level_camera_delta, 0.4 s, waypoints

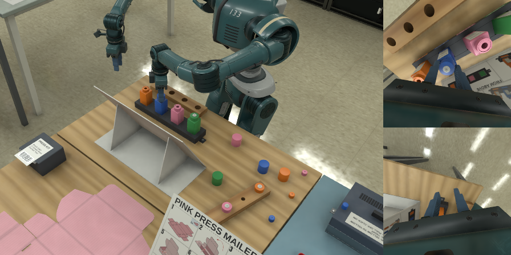R -275 1053 1446, 1 100 -1, 19 1 98, 33. L -82 1085 1290, 0 100 -1, 11 -1 -99, 37. Base. Camera 2050, 3 70 71, 100 -4 0

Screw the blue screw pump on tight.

R500500500500499500499 L500500500500507500464 B500500500
